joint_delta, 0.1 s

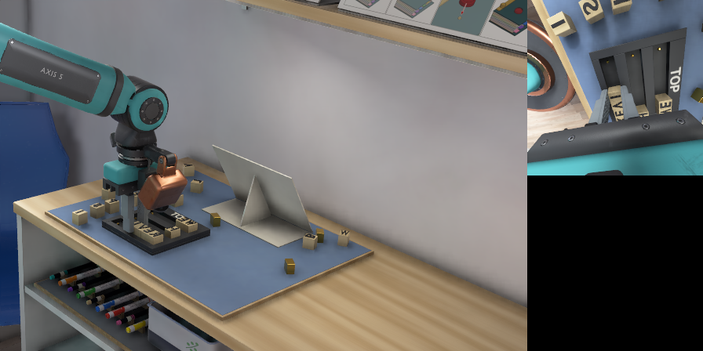R joints 7 -7 123 0 65 85, 544 -59 818, 0 0 -100, 100 -4 0, 21. Camera -392 -1174 1490, 70 61 -36, 68 -73 7

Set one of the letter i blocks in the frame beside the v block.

R500500500500500497479
